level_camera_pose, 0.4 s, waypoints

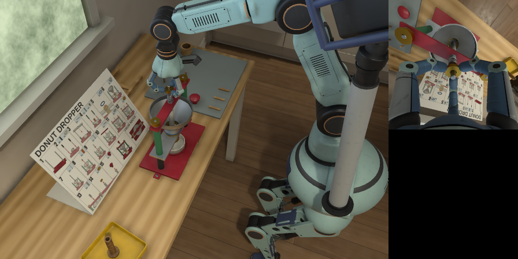R -80 829 857, -1 100 0, -38 -1 -92, 26, tips 0 -21 131, 18 10 132, -19 11 133. Base. Camera 1120, 0 77 64, 100 0 0
R480707464499600500462499408026t500500500i500500500m500500500 B500500500

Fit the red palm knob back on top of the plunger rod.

R480707464499600500462499408035t500495501i504503500m496502500
